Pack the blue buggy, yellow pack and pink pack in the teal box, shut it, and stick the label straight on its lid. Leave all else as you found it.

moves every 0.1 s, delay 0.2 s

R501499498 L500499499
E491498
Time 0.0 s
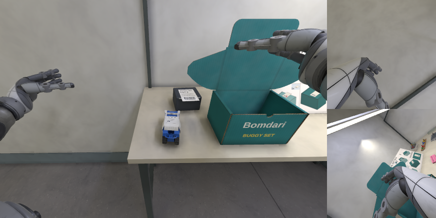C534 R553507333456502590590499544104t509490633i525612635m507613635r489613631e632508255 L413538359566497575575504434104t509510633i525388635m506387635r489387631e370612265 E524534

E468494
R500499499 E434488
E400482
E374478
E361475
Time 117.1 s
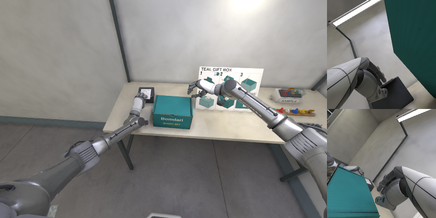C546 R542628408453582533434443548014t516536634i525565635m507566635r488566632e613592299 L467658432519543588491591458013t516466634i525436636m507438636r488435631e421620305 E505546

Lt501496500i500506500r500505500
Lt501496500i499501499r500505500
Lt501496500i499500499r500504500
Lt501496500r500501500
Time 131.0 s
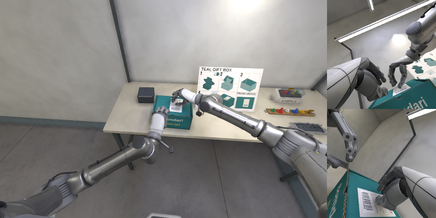C546 R518638401454582535434443549012t517538633i525565635m507566635r488566632e607597301 L504631370530549582499586449014t516464634i525435635m507434635r489434632e406632278 E505546

Rt499496501
R498495498t499495502
R498489496
R498486489t499496501
R498487480t500501500
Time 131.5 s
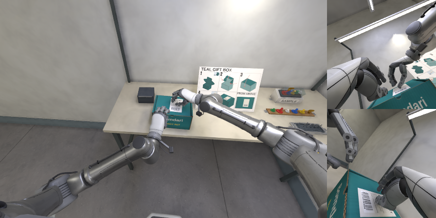C546 R518638401454582535434443549014t516535634i525565635m507566635r488566632e607597301 L504631370530549582499586449014t516464634i525435635m507434635r489434632e406632278 E505546

R497495475
R497503476
R497509485
R498511494
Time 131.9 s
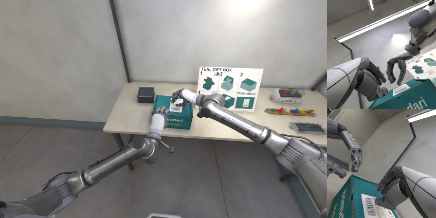C546 R517634394455582535434443549015t516535635i525565635m507566635r488566632e609601296 L504631370530549582499586449014t516464634i525435635m507434635r489434632e406633278 E505546

R498510499
R499506499
R500503499t500499500
hold
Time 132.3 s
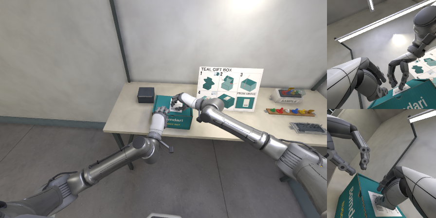C546 R517638392454582535434443549013t516536635i525565635m507566635r488566632e609604293 L504631370530549582499586449014t516464634i525435635m507434635r489434632e406633278 E505546

hold
R499500499t499496500
R499494499
R500486498t499495500
R504477497t500498500
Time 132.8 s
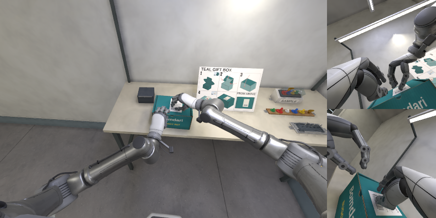C546 R517639392454582535434443549012t516538634i525565635m507566635r488566632e609604293 L504631370530549582499586449014t516464634i525435635m507434635r489434632e406633278 E505546

R508474496t500501500
R506482497
R503492499
hold
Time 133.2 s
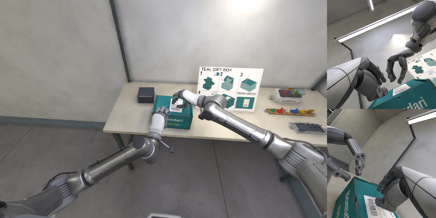C546 R519631391455582535434443549015t516534634i525565635m507566635r488566632e612602293 L504631370530549582499586449014t516464634i525435635m507434635r489434632e406633278 E505546

R499499499
hold
hold
L499499498
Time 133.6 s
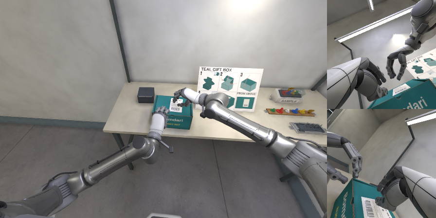C546 R519630391455582535434443549014t516535634i525565635m507566635r488566632e612601293 L504631370530549582499586449014t516464634i525435635m507434635r489434632e406633278 E505546

R499499498 L499499497
hold
hold
L500499499
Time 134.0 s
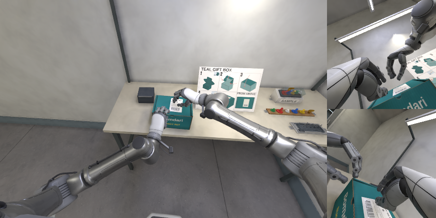C546 R519630391454582535434443549014t516535634i525565635m507566635r488566632e612601293 L504631369530549582499586449014t516464634i525435635m507434635r489434632e406633278 E505546

hold
R501496498t499496500i500505500m500504500r500505500 L499496499t499504500i500496500m500497500r500496500
R503490497t499492500i500508500m500508500r500508500 L497491499t499507500i500493500m500494500r500493500
R510483493t498490500i500511500m500510500r500510500 L490484500t499509500i500490500m500491500r500490500
R520479487t498489500i500511500m500511500r500511500 L481478501t498510499i500490500m500490500r500490500
R528478482t498489500i500511500m500511500r500511500 L472477502t498511499i500489500m500489500r500490500
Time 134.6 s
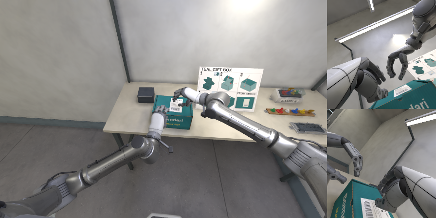C546 R520627391454582535434443549026t515530634i525572635m507572635r488572632e613601292 L503629369530549582499586449024t515469634i525429635m507429635r489429632e405632278 E505546

R532480480t498489500i500510500m500511500r500511500 L467478503t498511500i500489500m500489500r500490500
R534483479t498490500i500510500m500510500r500510500 L465482503t498511500i500489500m500489500r500489500
R535485479t498490500i500510500m500510500r500510500 L463483504t498510500i500490500m500490500r500489500e469481497
R535487479t499492500i500509500m500508500r500508499 L463486503t498510500i500491500m500490500r500490500
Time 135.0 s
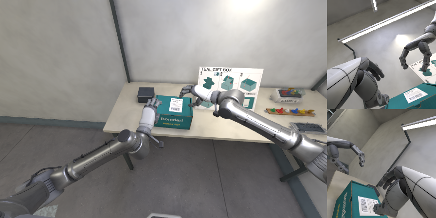C546 R532619384455582535434443549054t513516634i525586635m507586635r488587632e623595287 L492620371530549582499586449052t513483634i525415635m507415635r489415632e395626280 E505546

R535487478t499495500i500505500 L463486503
R535488478r500502500 L462487503i500497500
R536489478m500501500 L462487503
R536490479 L462489503
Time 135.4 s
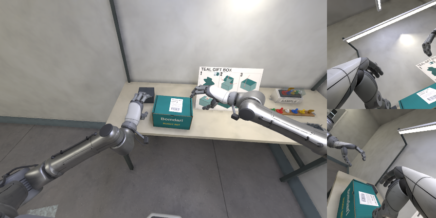C546 R546614375455582535434442549073t511507634i525596635m507595635r488596631e636584277 L477615372531549582499586449073t511494634i525405635m507404635r489404632e382618278 E505546

R536490479 L463489503
R531491481 L468491503
R523493485 L476493502
R514496491 L486496501e493494495
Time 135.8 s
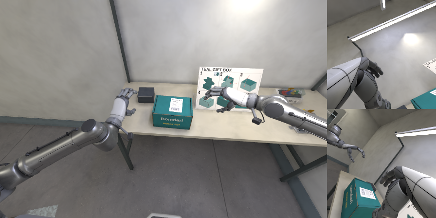C546 R561610367455582536435442549074t511506634i525596635m507596635r488596632e646572266 L461610374531549582499586449075t511495634i525404635m507404635r489403632e370607275 E505546

hold
hold
hold
hold
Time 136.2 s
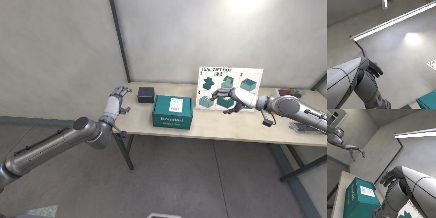C546 R566609364454582535434443549074t511506634i525596635m507596635r488596632e648571260 L457609375531549582499586449075t511495634i525404635m507404635r489403632e365603273 E505546

hold
hold
L499499499
R500499499
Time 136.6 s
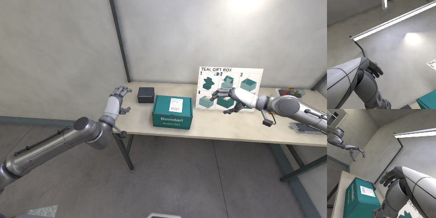C546 R566609364454582535434443549074t511506634i525596635m507596635r488596632e648571260 L457609375530549582499586449075t511495634i525404635m507404635r489403632e365603273 E505546

hold
hold
hold
hold
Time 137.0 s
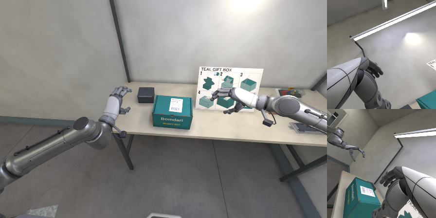C546 R566609364454582535434443549074t511506634i525596635m507596635r488596632e648571260 L456609375530549582499586449075t511495634i525404635m507404635r489403632e365603273 E505546

done
